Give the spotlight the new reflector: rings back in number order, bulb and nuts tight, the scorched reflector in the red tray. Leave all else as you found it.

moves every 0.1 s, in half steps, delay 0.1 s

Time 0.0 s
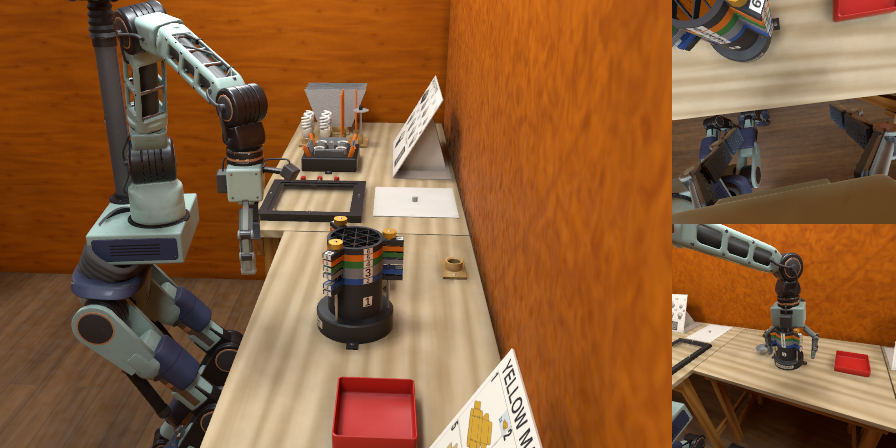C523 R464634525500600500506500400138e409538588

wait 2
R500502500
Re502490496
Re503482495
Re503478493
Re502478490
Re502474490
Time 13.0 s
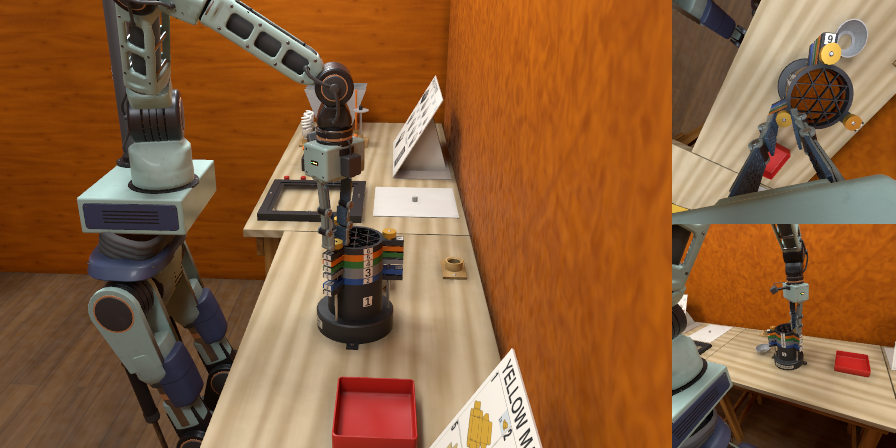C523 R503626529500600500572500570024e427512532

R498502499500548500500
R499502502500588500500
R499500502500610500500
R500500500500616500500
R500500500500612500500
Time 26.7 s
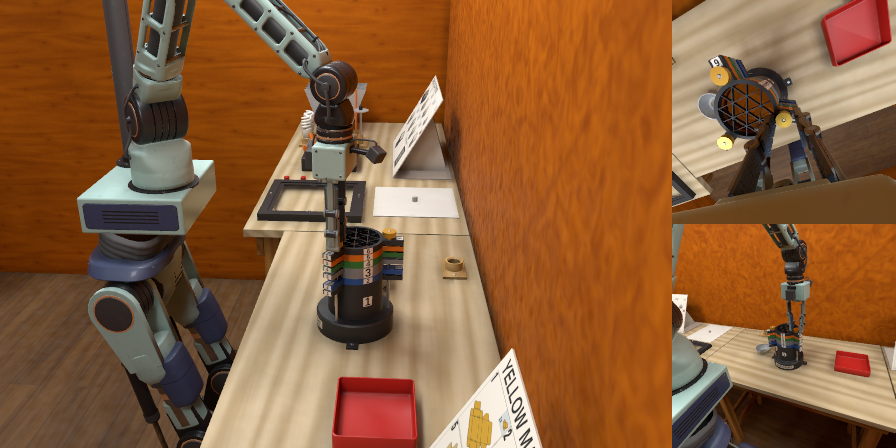C523 R503625528500600500468500405034e438502555

R500500500500612500500e508498517
R500500500500614500500
R500500500500614500500
R502500501500612500500
R500500500500614500500
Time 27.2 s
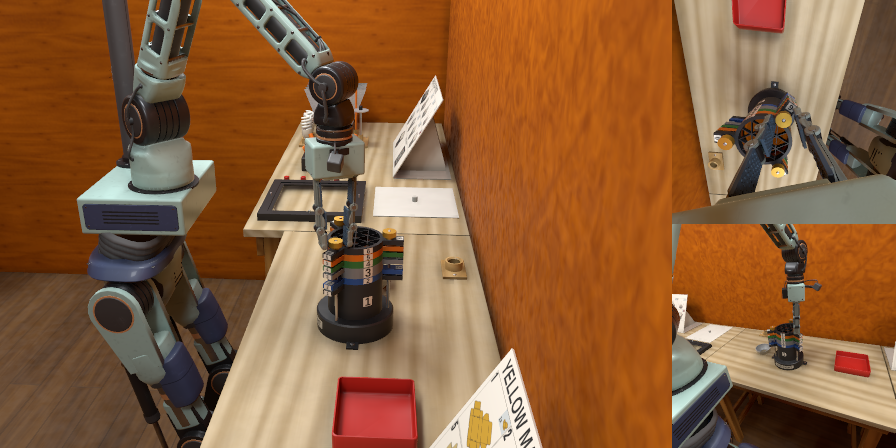C523 R503625528500600500402500481034e441502560

R500500500500612500500
R499500502500612500500
R500500500500612500500e506498511
R500500500500614500500
R498500499500612500500
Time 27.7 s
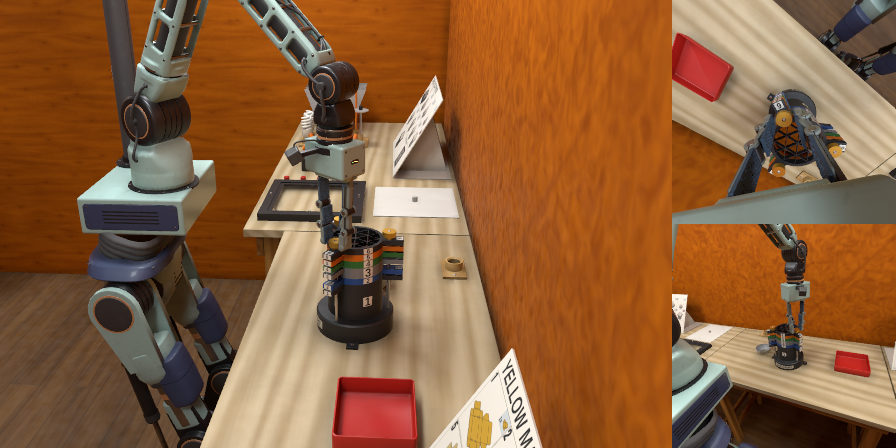C523 R503625529500600500436500577034e444501565

R499500502500604500480
R500500500500566500500
R500498500500516500500
R500498500500456500500
R500498500500410500500
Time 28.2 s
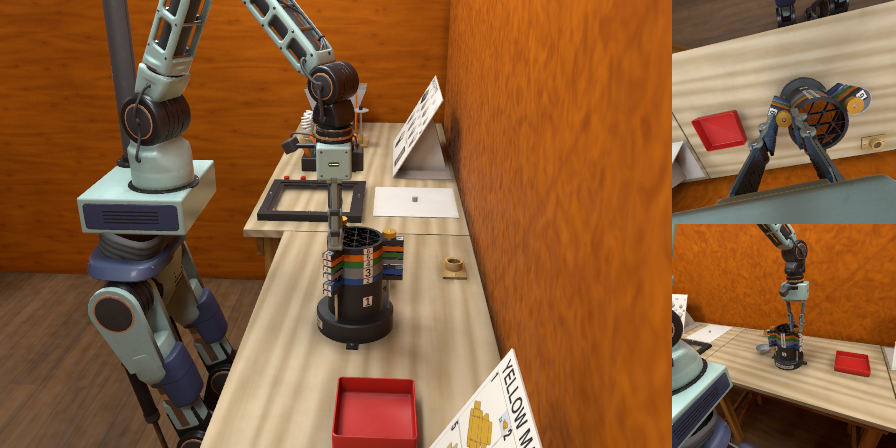C523 R503625528500600500500500600025e446501568

R500498500500392500500
R500498500498386499500e487500481
R500498500498386499500
R500498500500388500500
R500498500500388500500
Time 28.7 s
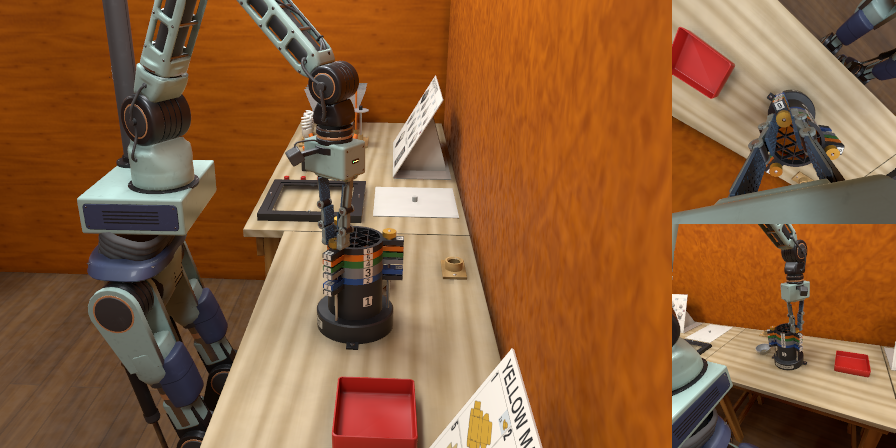C523 R503625528500600500418500557024e443501564

R500498500500386500500
R500498500500386500500
R500498500500388500500e486502478
R500498500500386500500
R500498500500388500500
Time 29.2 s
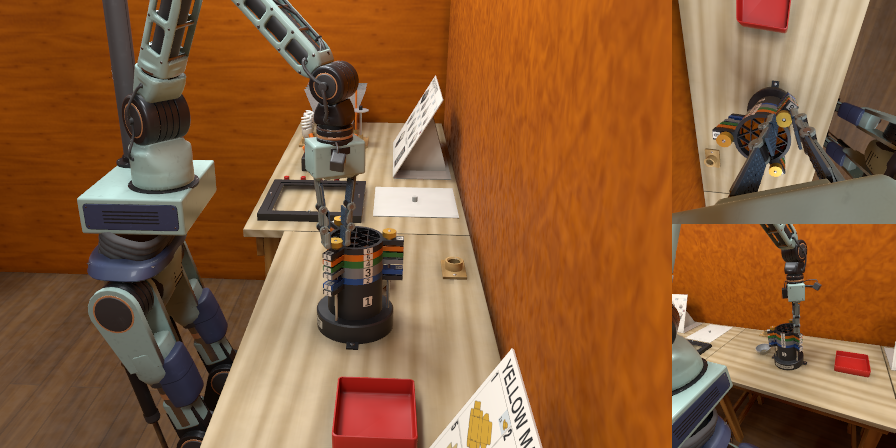C523 R503625528499600500410500457024e441502559

R500498500500388500500
R500498500500388500500
R500498500500388500500
R500498500500388500500e483504475
R500498500500386500500
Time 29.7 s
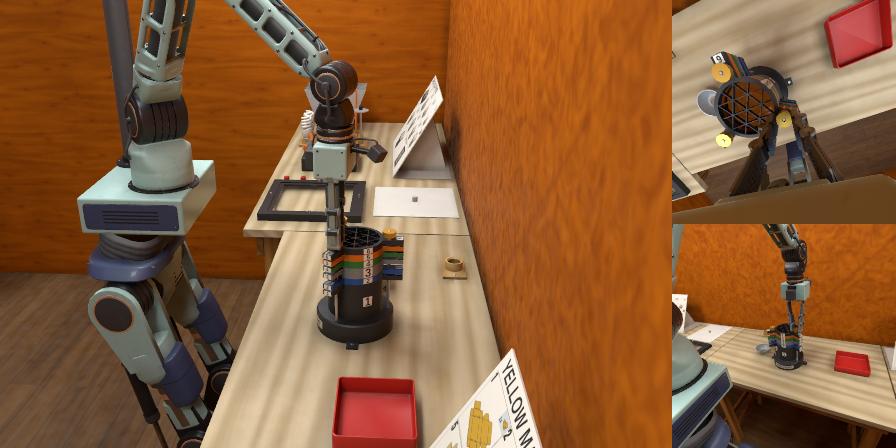C523 R503625529499600500493500400024e438503554

R500498500500388500500
R500498500500388500500
R500498500500386500500
R500498500500386500500e479512468
R500498500500388500500
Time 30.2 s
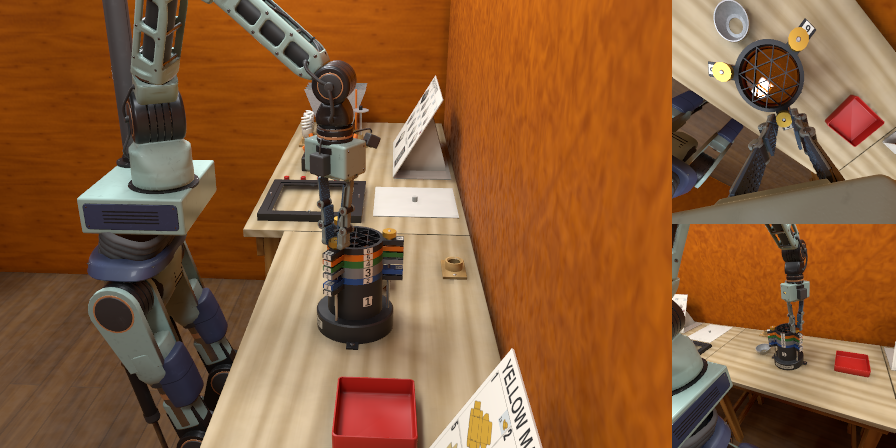C523 R503625529499600500584501445024e434505547

R500498500500388500500
R500496500500386500500
R500496500500388500500
R500496500500394500500e481520460
R500496500500434500500
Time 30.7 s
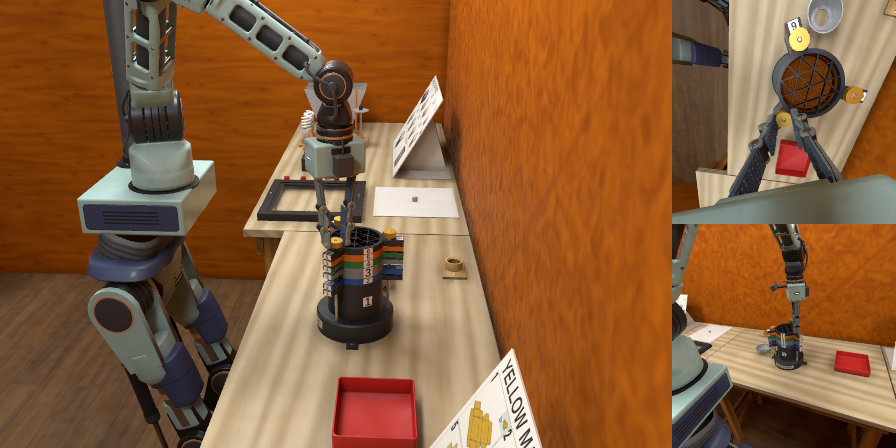C523 R503625529499600500589500546024e429509538

hold
hold
hold
R500496500500500500510
hold
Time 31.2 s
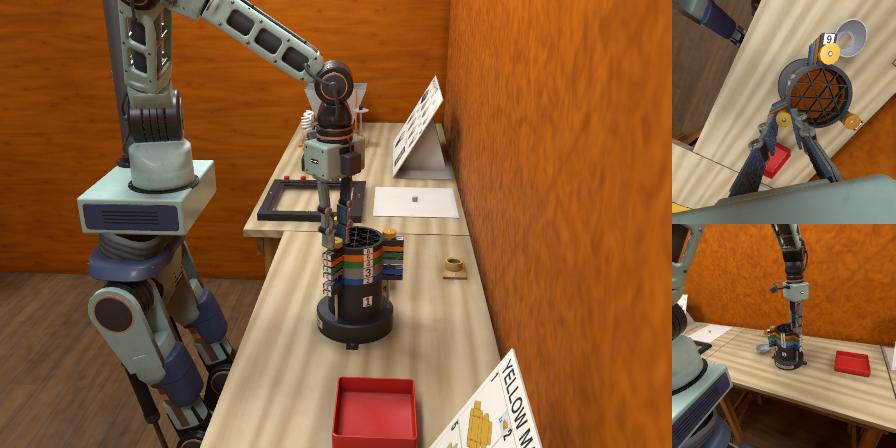C523 R503625529499600500572500569024e428511534

hold
hold
R500502500500526500500
R500502500500572500500
R500500500500602500500
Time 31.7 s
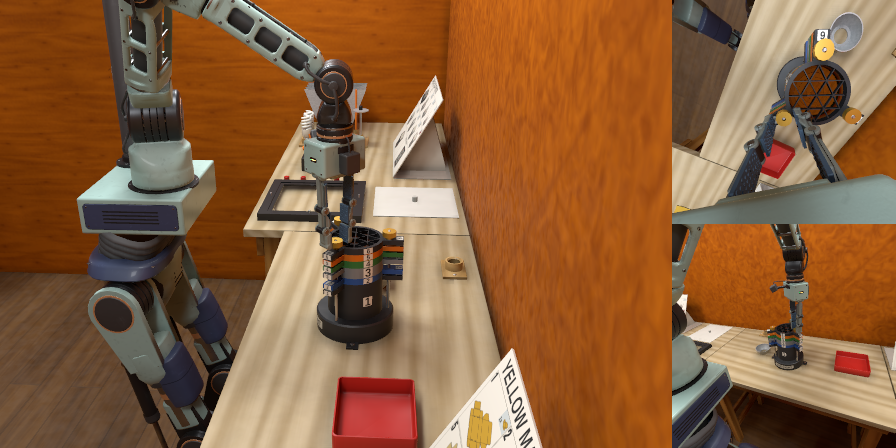C523 R503625529500600500582500558034e428510535

R500500500500612500500
R498500499500614500500
R500500500500614500500
R500500500500612500500e513488528
R500500500500612500500
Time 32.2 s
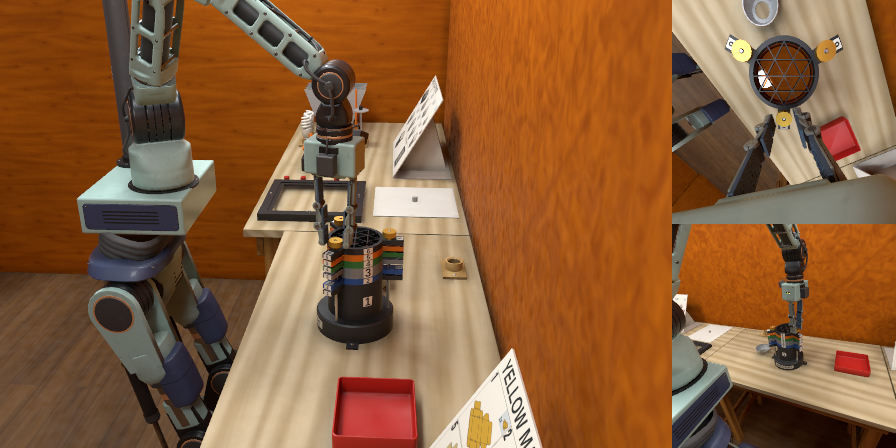C523 R503625529500600500591500457034e433505545

R498500499500614500500
R500500500500616500500
R500500500500614500500
R500500500500612500500
R500500500500612500500e509496518
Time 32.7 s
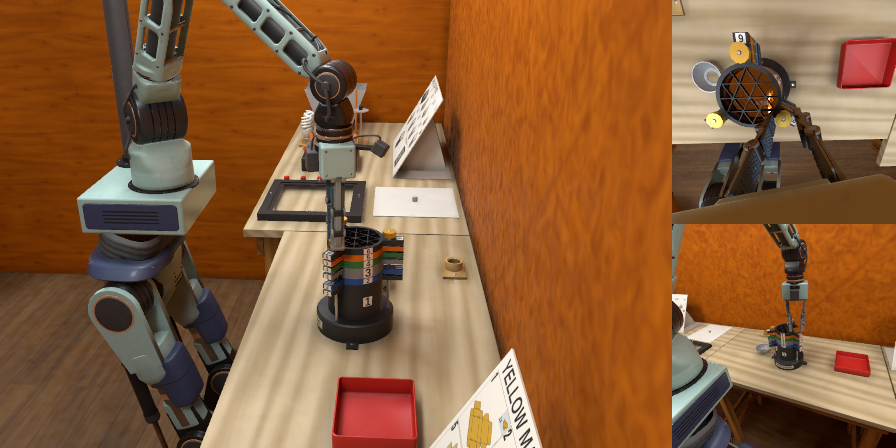C523 R503625528500600500507500400034e437503553

R500500500500616500500
R500500500500612500500
R500500500500614500500
R500500500500612500500
R500500500500612500500
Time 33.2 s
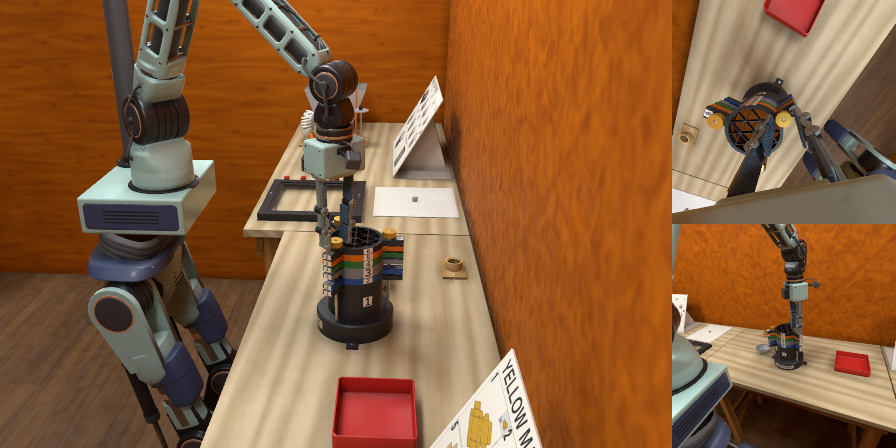C523 R503625528500600500415500447034e440502558

R500500500500614500500
R502500501500616500500e507498512
R500500500500616500500
R500500500500612500500
R500500500500588500480
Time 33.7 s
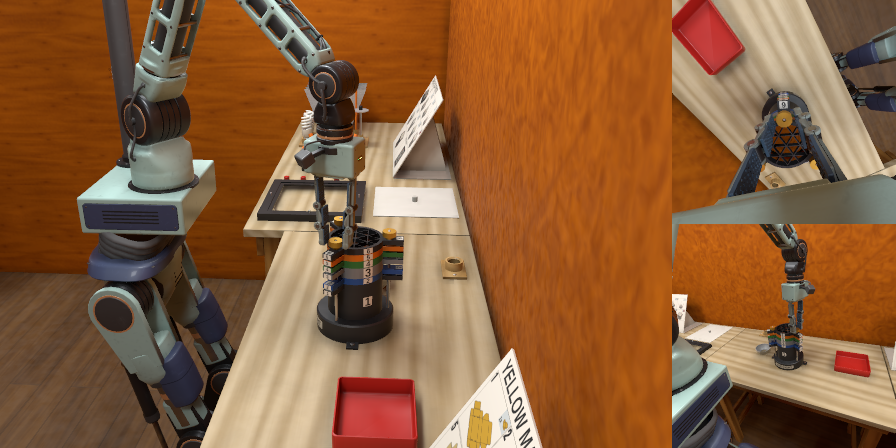C523 R503625528499600500412500548034e443501563

R500500500500544500500
R500500500500512500500
hold
hold
hold
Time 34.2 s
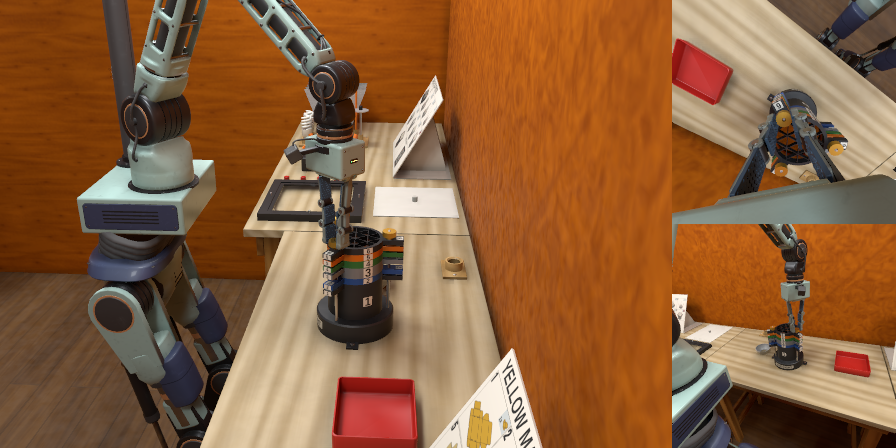C523 R503625528499600500431500572024e444501565

R500500500500474500500
R500500500500428500500
R500500500500396500500
R500498500500388500500
R501498498500386500500e485502480
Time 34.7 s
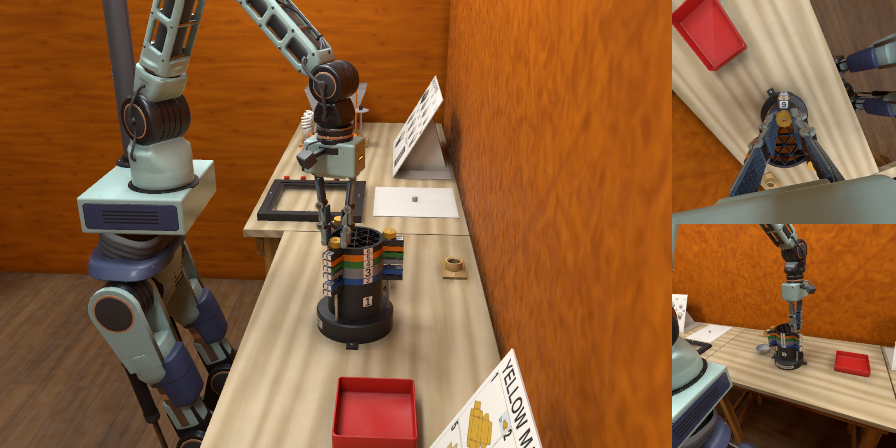C523 R503625528499600500403499524024e443501563

R501498498500386500500
R501498498500384500500
R500498500500384500500
R500498500500386500500
R500498500500386500500e486502478
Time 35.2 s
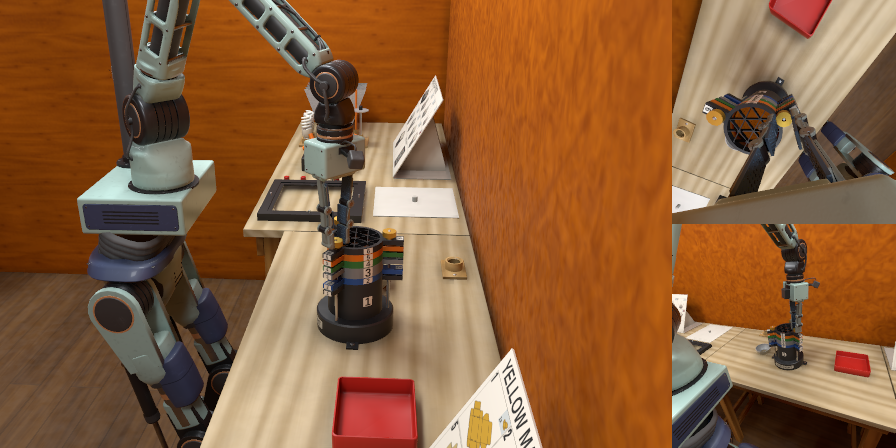C523 R503625529499600500432500427024e440502558

R500496500500384500500
R500496500500386500500
R500496500500386500500
R500496500500384500500
R500496500500384500500e482506472
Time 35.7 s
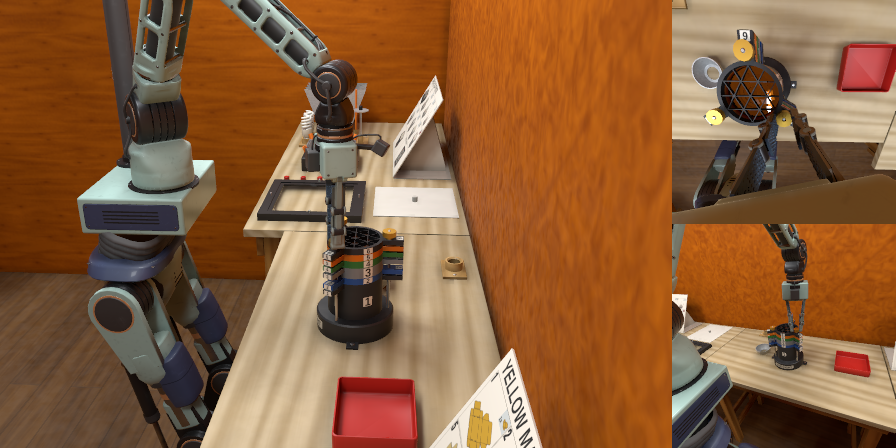C523 R503625529499600500531500405024e437503553

R500496500500384500500
R500496500500386500500
R500494500500386500500
R500494500500386500500e480514467
R498496499500386500500
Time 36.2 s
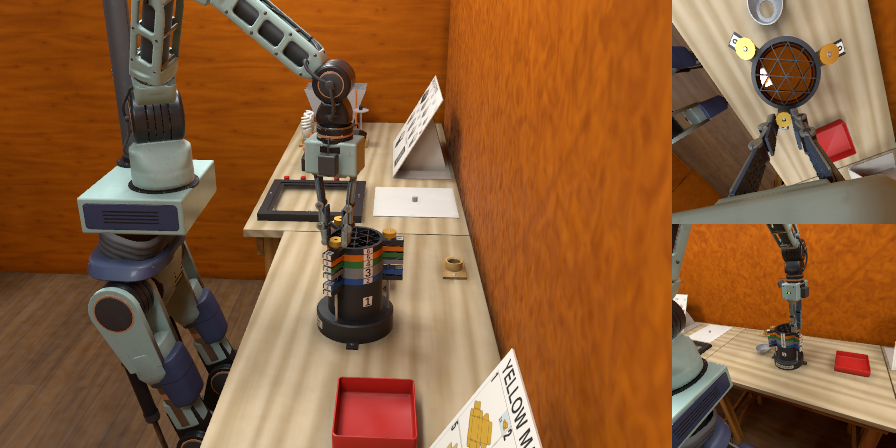C523 R503624529500600500598500483024e433505545

R498502499500386500500
R500502500500386500500
R500500500500410500500
R500500500500458500500
hold
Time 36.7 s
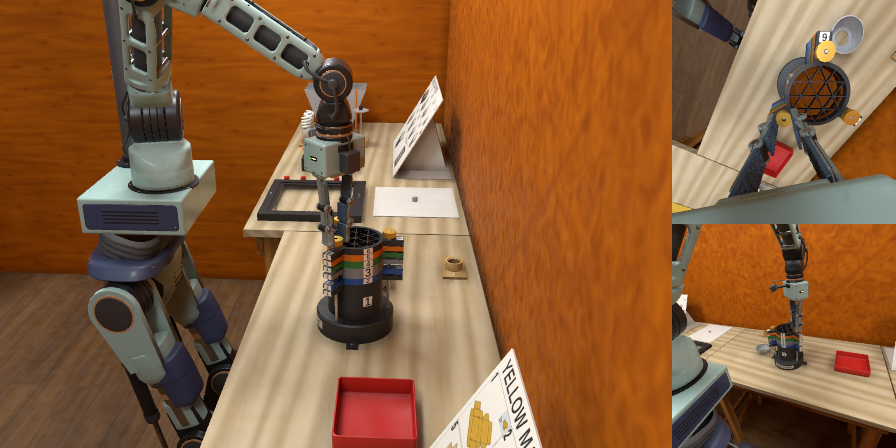C523 R503624529500600500573500568024e428510536

hold
R500486500
R498470499
R495454496500506500500
R489446490500516500500
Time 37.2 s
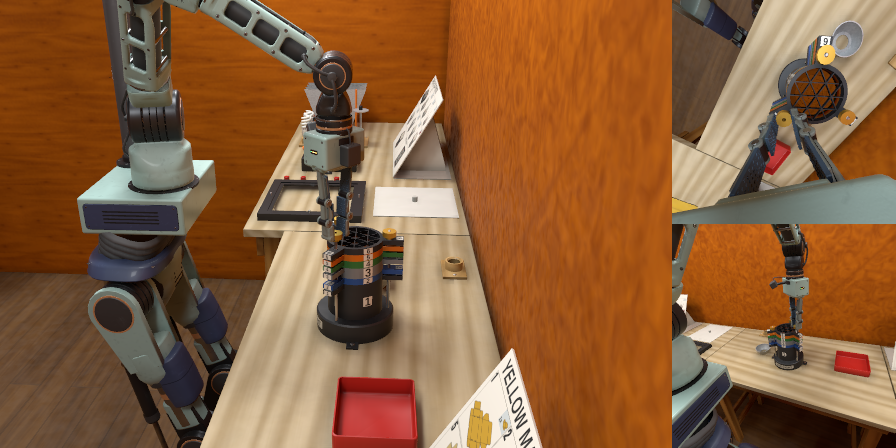C523 R503620528500600500572500569024e427509537

R477458478502538501500
R466480464502560501500e479484521
R460510457500574500500e484488515
R458532458500584500500
R464548463500588500500
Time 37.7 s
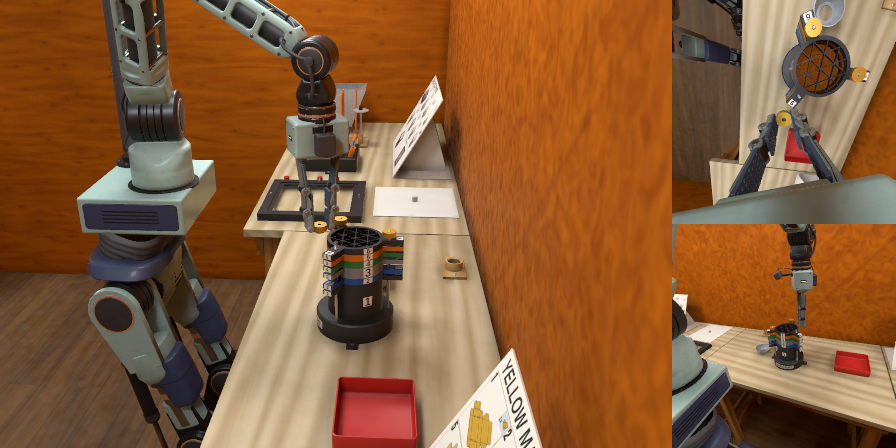C523 R495615520500600500597500526024e421504543

R471556469500590500500
R475562473497590501500
R477564478499590502500
R483564483500588500500
R485568484498590499500
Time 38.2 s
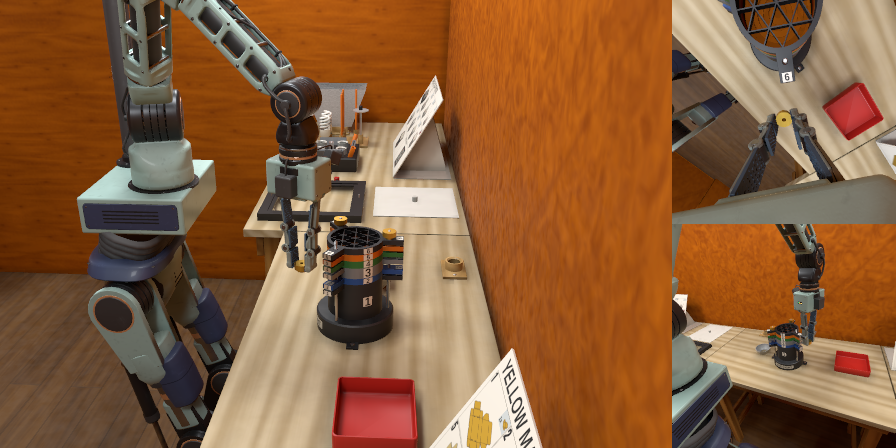C523 R488631513499600501584501445024e425505542

R488570488498590499500
R490568489500588500500
R491570491500590500500e540526481
R493570492498590499500
R494570495498590499500
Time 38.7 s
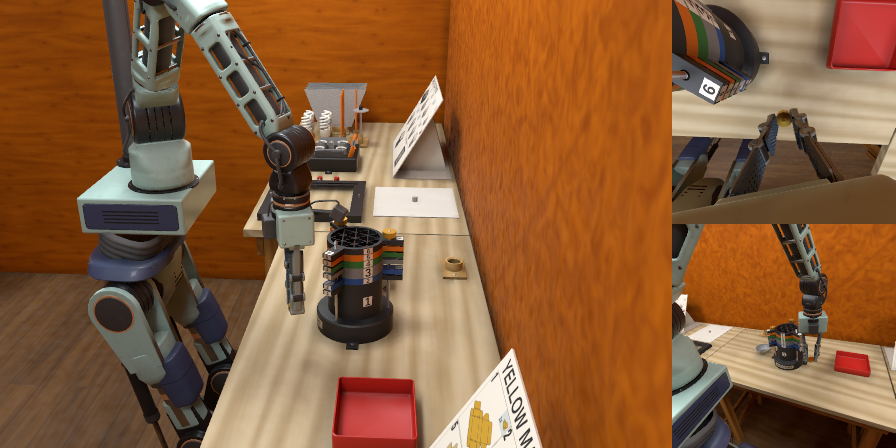C523 R485650510499600500515500401024e435511537

R497570496500588500500
R497574496500576500500
R498574499500560500500
R500558500500534500500
R500536500498512499500
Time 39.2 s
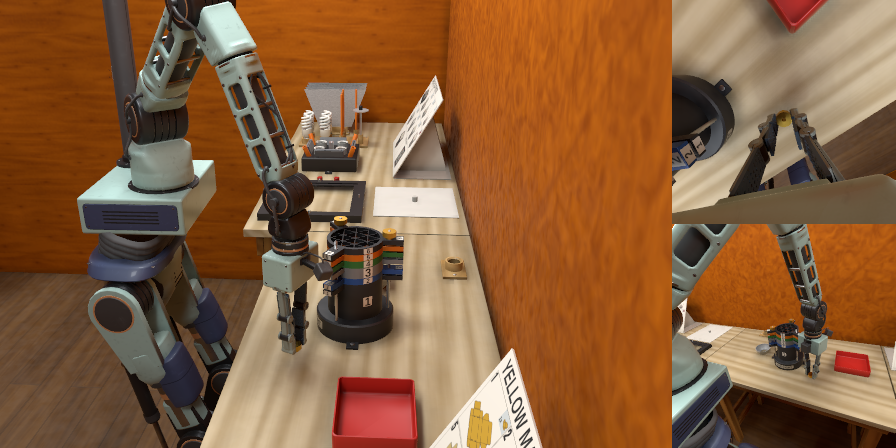C523 R484670509499600500450500414024e450521533

R500522500
R499514502
R500508500
hold
hold
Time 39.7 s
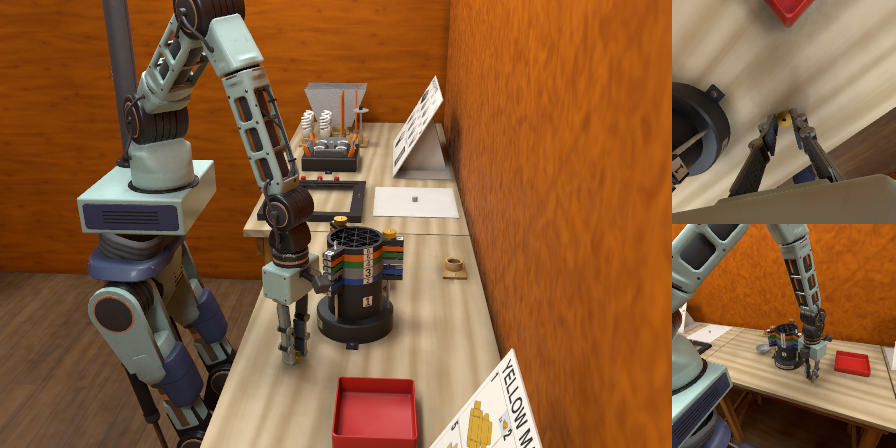C523 R484674509500600499448499415024e453525532

R500502500500500500520
R500500500
hold
hold
hold
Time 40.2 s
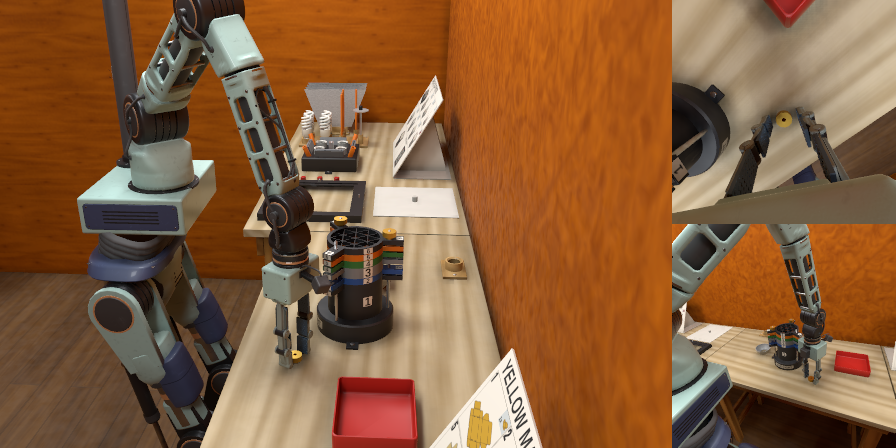C523 R484674509500600499447499415044e453525532

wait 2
R500488500
R500472500502500501500
R500448500502506501500
R500426500500518500500
R502408505500540500500
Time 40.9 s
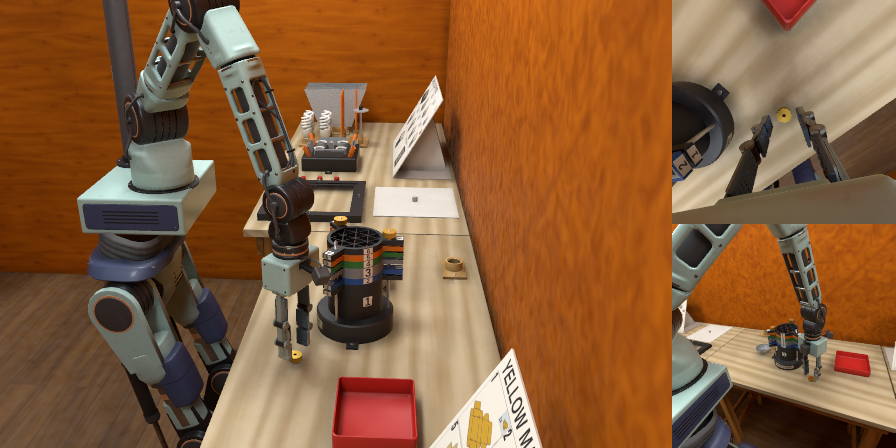C523 R484668509499600500446500416044e450521534

R503400508500560500500
R504398511502574501500
R506396516502580501500
R510398522502578501500e467456566
R513400528500578500500
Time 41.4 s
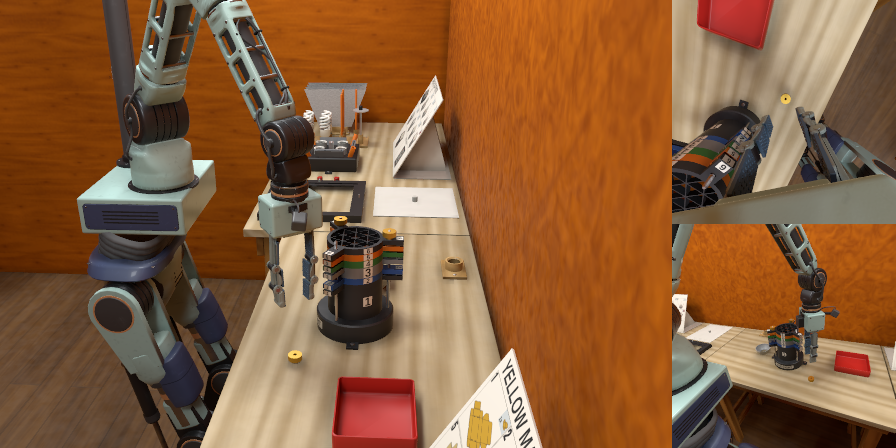C523 R485641511500600500410500457044e442505551

R516406536500578500500
R521410545502578501500
R526420558502578501500
R532434572502580501500
R536458583502578501500
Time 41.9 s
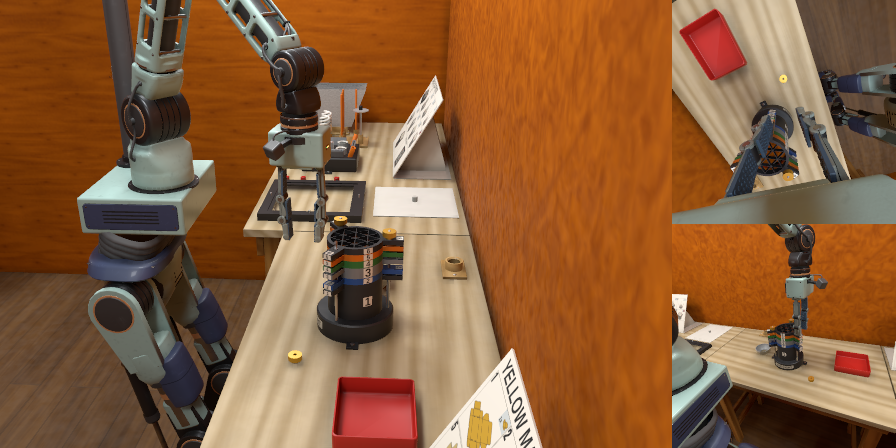C523 R490616522500600500404500529044e433497569

R540478589500578500500
R541500592500578500500
R541518592503576499500
R537534581503562499500
R530540569503548499500
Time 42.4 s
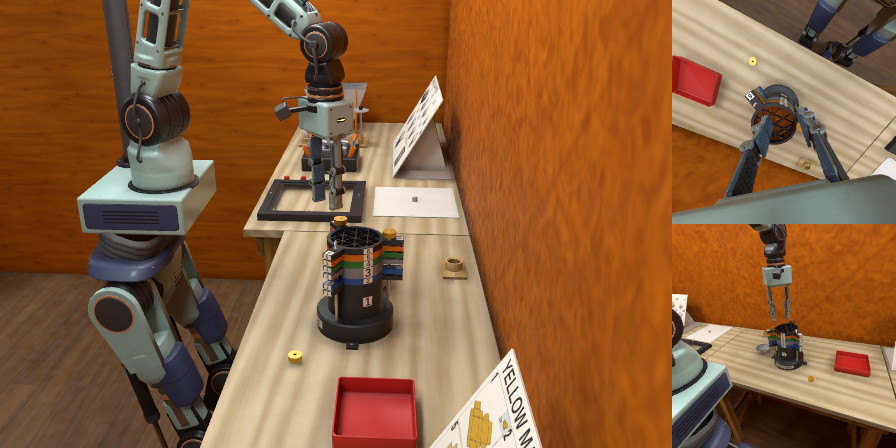C523 R501611546500600499447501585044e432495577

R519534544500526500500
R510524522500510500500
R503514508
R501504503
hold
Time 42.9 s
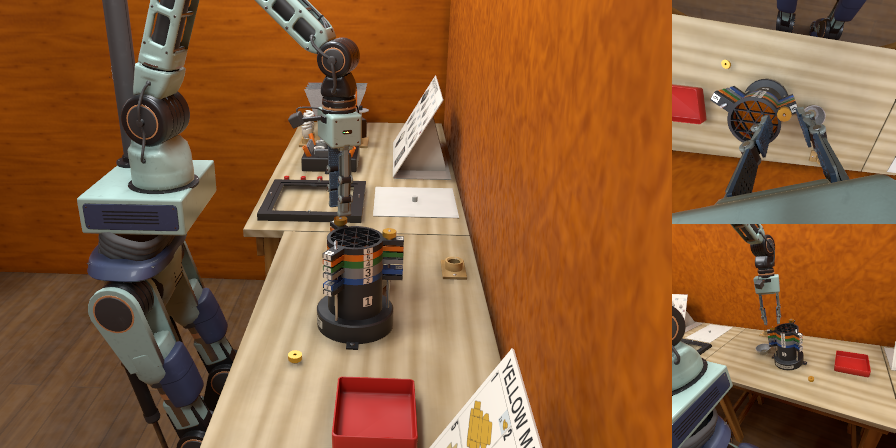C523 R505619557500600499468500595044e438497578

hold
hold
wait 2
R501512498
R503526499500502500500
R502532501
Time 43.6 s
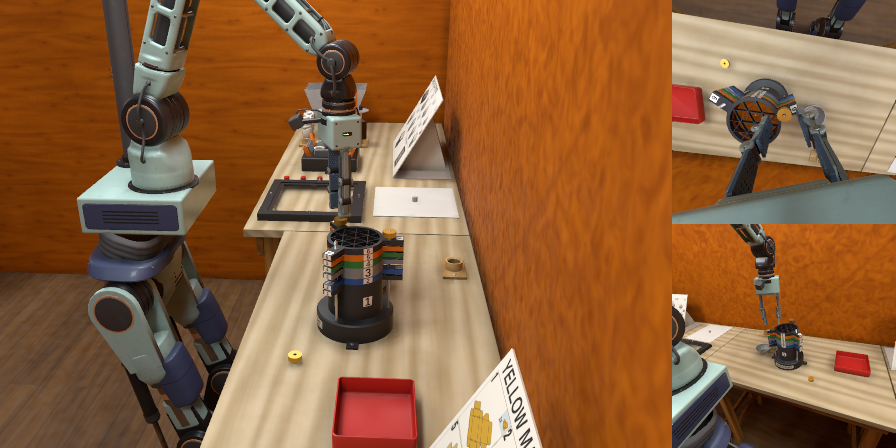C523 R506621557500600500468500595044e439497578

R502528501
R500516500
hold
hold
R500498500500500500470
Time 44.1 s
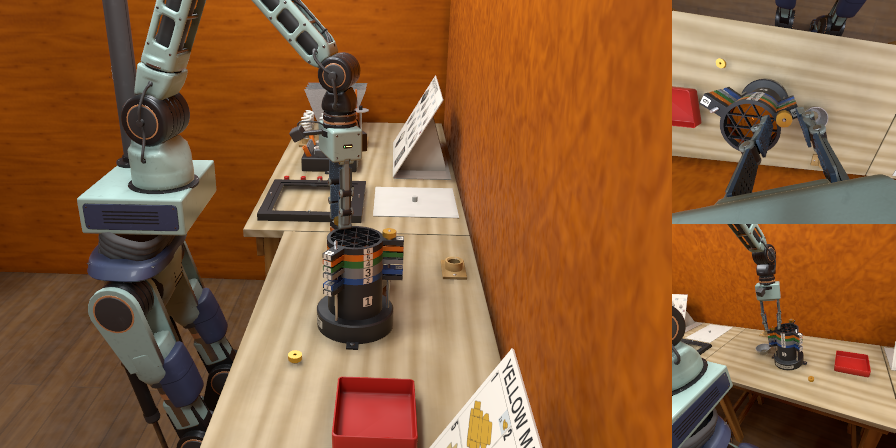C523 R506626557500600500469500595044e442498577

hold
hold
hold
hold
hold
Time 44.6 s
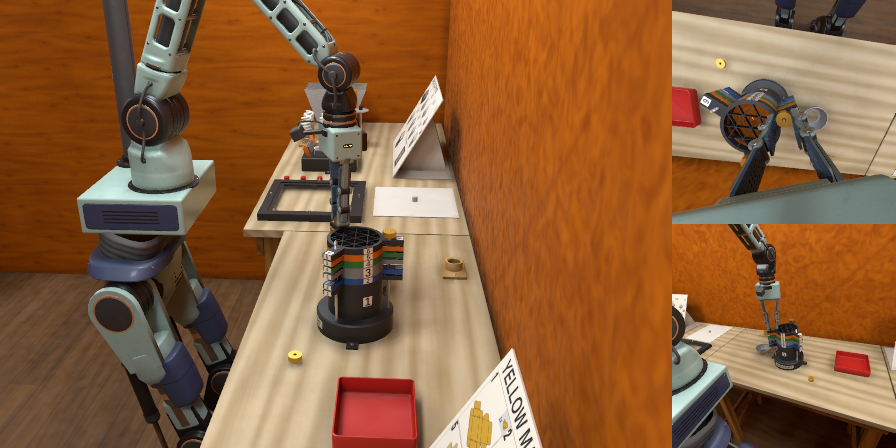C523 R506626557500600500469500595024e442498577

hold
hold
R500500500500454500500
R500500500500408500500
R500500500500390500500e494500480
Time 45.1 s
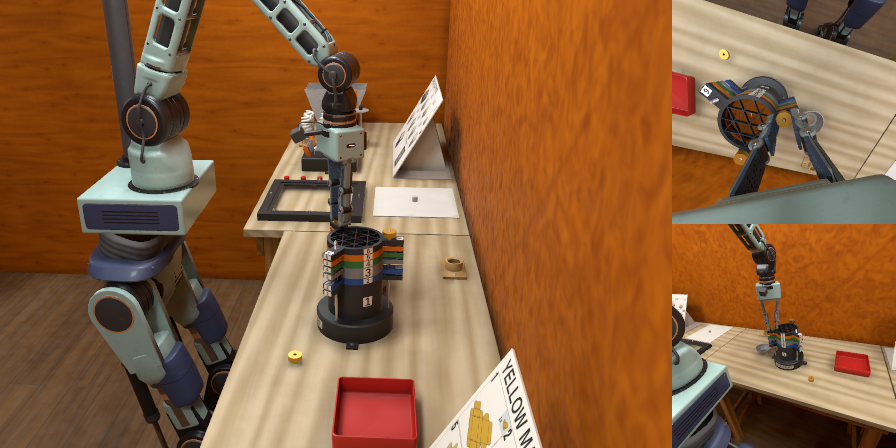C523 R506626557500600500448500585024e442498577

R500500500500386500500
R500500500500388500500
R500500500500390500500
R500500500500388500500
R500500500500390500500
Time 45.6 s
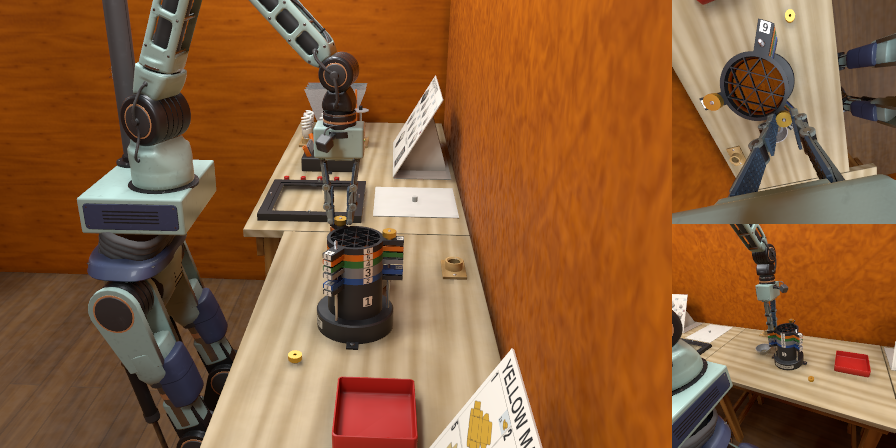C523 R506626557500600500400500498024e441498573

R500500500500388500500
R500500500500388500500
R500500500500388500500e497504479
R500500500499390502500
R500500500499390502500
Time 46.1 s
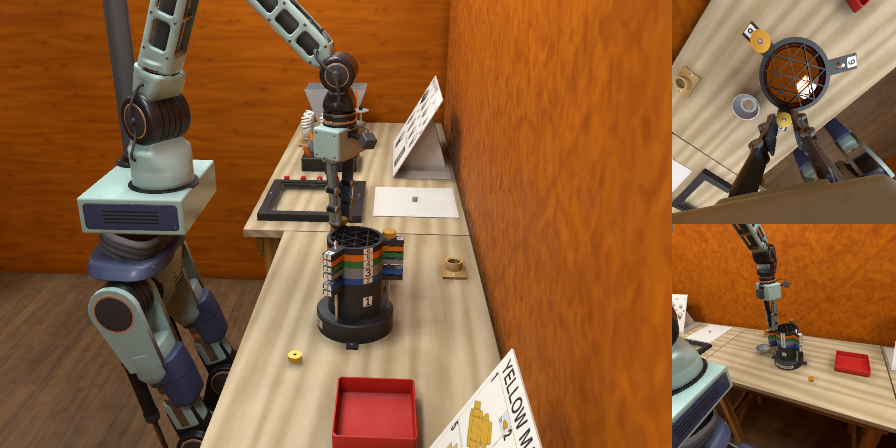C523 R506626557500600500452500412024e440499568

R500500500500390500500
R500500500500390500500
R500500500500388500500
R500500500500388500500e493506472
R501500498500390500500
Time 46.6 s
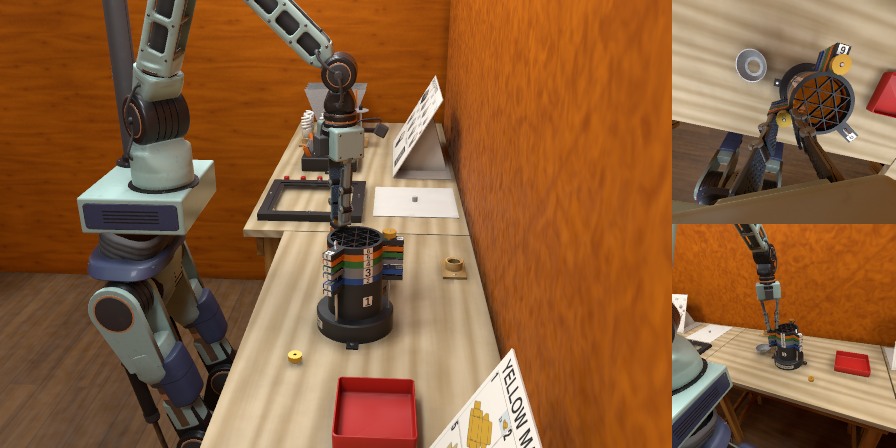C523 R506626557499600500550500414024e439499564

R501500498500388500500
R501500498500390500500
R501500498500388500500
R501500498500388500500
R501500498500388500500e492512461
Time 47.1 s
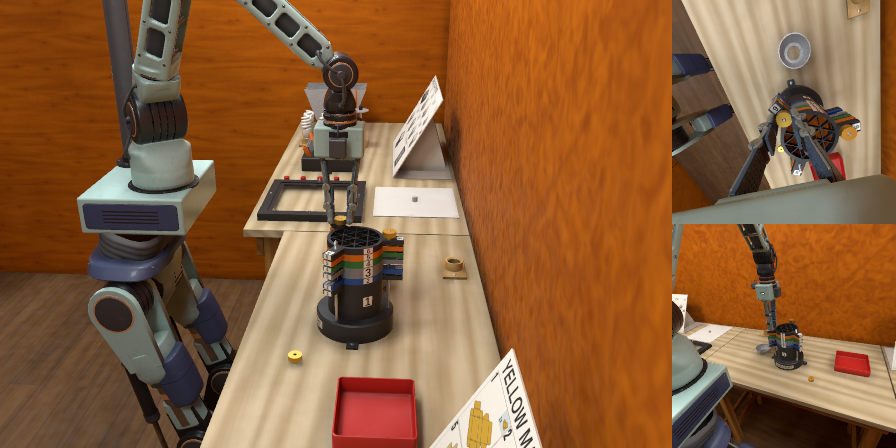C523 R506626557499600500600501500024e437501556

R501500498500388500500
R501500498500388500500
R501500498500396500500
R501500498500436500500
hold
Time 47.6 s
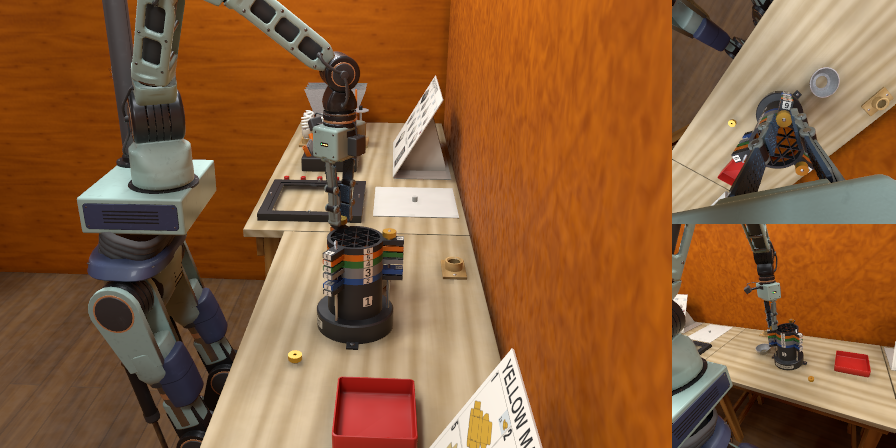C523 R506626557500600500556500583024e435505546

R501500498500496500500
hold
hold
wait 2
R501500498500502500510
R501502498500510500500
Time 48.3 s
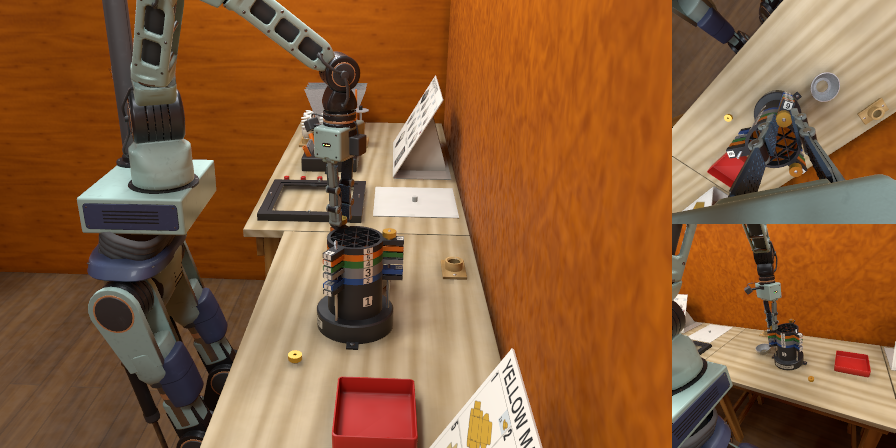C523 R506626557500600500551500586024e434506545

R500502500500548500500
R499502502500590500500e507486532
R499500502500610500500
R500500500500612500500
R500500500500612500500
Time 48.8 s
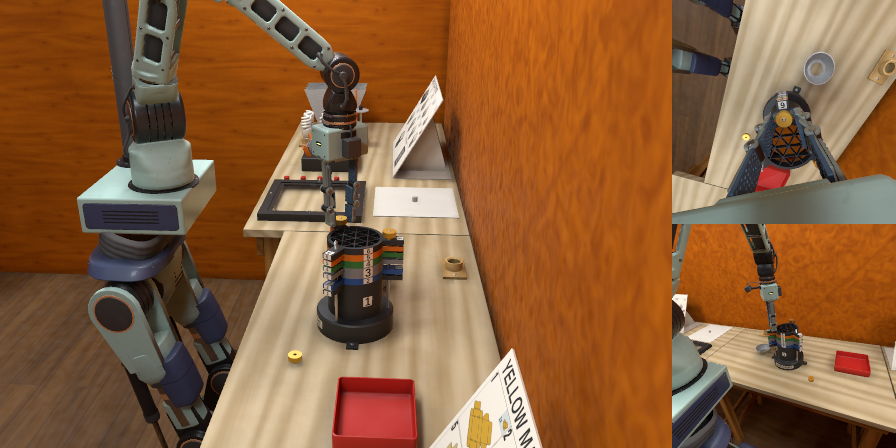C523 R506626557500600500589500546034e436503550

R499500502500612500500
R500500500500614500500
R500500500500612500500
R500498500500612500500
R500500500500612500500e505498518
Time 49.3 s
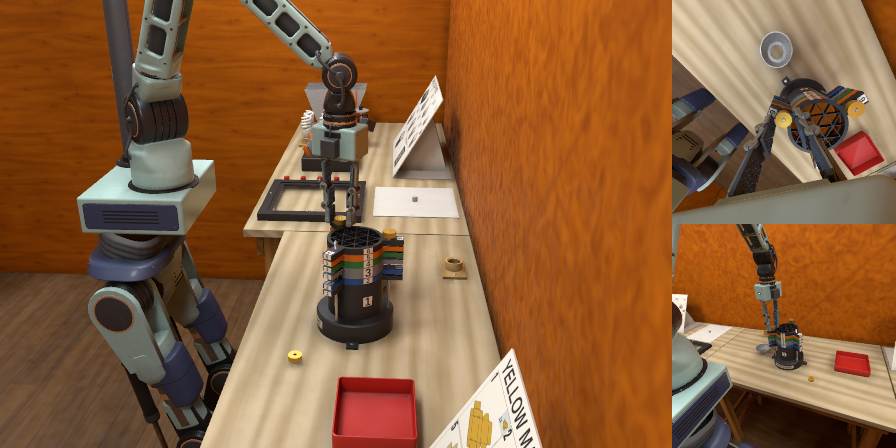C523 R506626557500600500583500445034e438500560

R500500500500614500500
R500500500500612500500
R499500502500612500500
R500500500500614500500
R500500500500614500500
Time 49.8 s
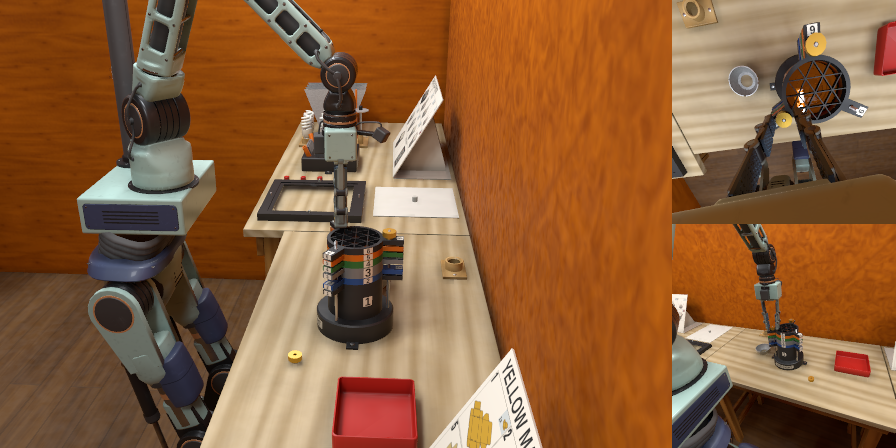C523 R506626557500600500493500400034e439499566

R500500500500614500500
R500500500500612500500
R500500500500612500500
R500500500500614500500
R500500500500612500500
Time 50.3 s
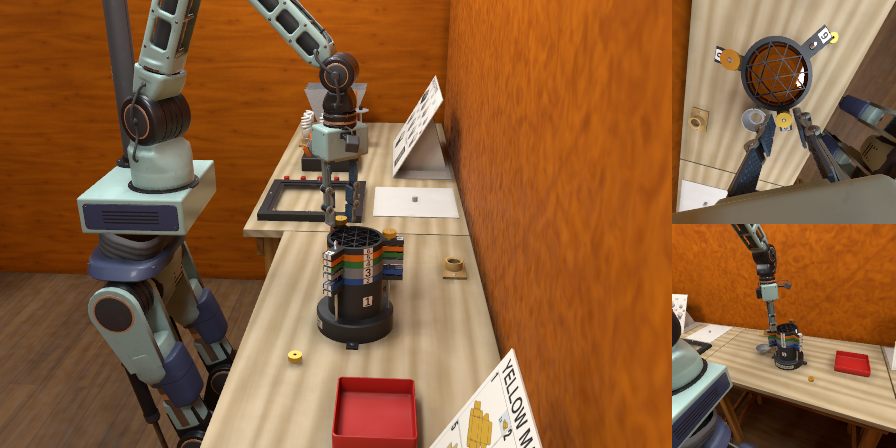C523 R506626557499600500410499457034e441499571

R500500500500612500500e503500508
R500500500500612500500
R500500500500614500500
R502500501500614500500
R500500500498612499500
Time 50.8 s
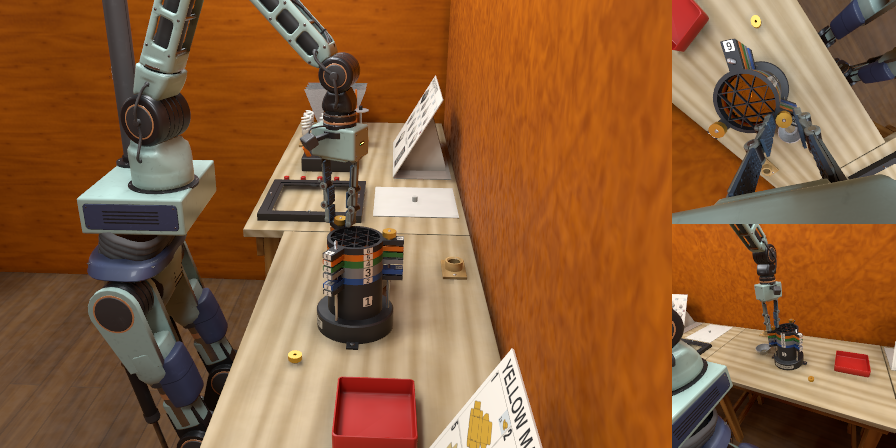C523 R506626557499600500418499558034e442498575

R500500500498606499480
R500498500500568500500
R500498500500516500500
R500498500500456500500
R500498500500410500500
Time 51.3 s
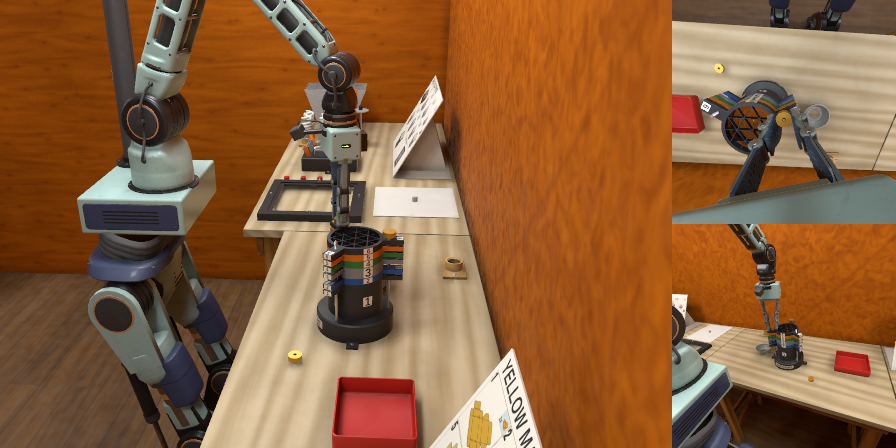C523 R506626557500600500475500597025e442498578

R500498500500390500500
R500498500500388500500
R500498500500386500500e494500480
R500498500500386500500
R500498500500386500500
